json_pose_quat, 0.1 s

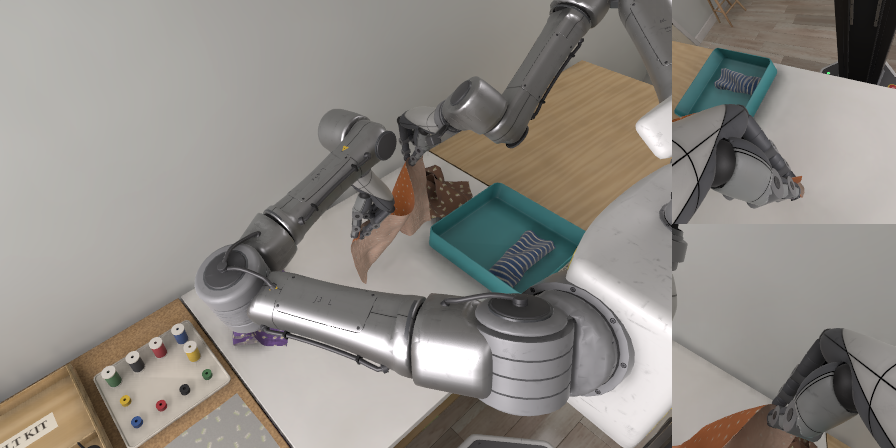R 581 -84 1133, 16 -1 -99, 99 -3 16, 0, tips 16 39 135, 18 53 135, 7 49 67, -11 46 60. L 537 93 1050, 16 36 -92, 50 78 39, 0, tips 17 -42 136, 19 -55 136, 7 -49 68, -11 -46 60. Base. Camera -22 549 1783, 58 -41 -70, -62 -79 -5
{"right": {"position": [0.581, -0.084, 1.133], "rotation": [0.060, 0.717, 0.692, 0.057], "gripper": 0.000, "thumb": [0.016, 0.039, 0.135], "index": [0.018, 0.053, 0.135], "middle": [0.007, 0.049, 0.067], "ring": [-0.011, 0.046, 0.060]}, "left": {"position": [0.537, 0.093, 1.050], "rotation": [0.027, 0.270, 0.942, 0.198], "gripper": 0.000, "thumb": [0.017, -0.042, 0.136], "index": [0.019, -0.055, 0.136], "middle": [0.007, -0.049, 0.068], "ring": [-0.011, -0.046, 0.060]}, "base": [0.000, 0.000, 0.000]}

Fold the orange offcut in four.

{"right": {"position": [0.576, -0.085, 1.130], "rotation": [0.055, 0.711, 0.699, 0.052], "thumb": [0.018, 0.059, 0.128], "index": [0.022, 0.034, 0.126], "middle": [0.007, 0.048, 0.068], "ring": [-0.011, 0.046, 0.061]}, "left": {"position": [0.538, 0.102, 1.061], "rotation": [0.020, 0.334, 0.917, 0.216], "thumb": [0.020, -0.066, 0.127], "index": [0.021, -0.035, 0.127], "middle": [0.007, -0.048, 0.068], "ring": [-0.011, -0.046, 0.061]}}
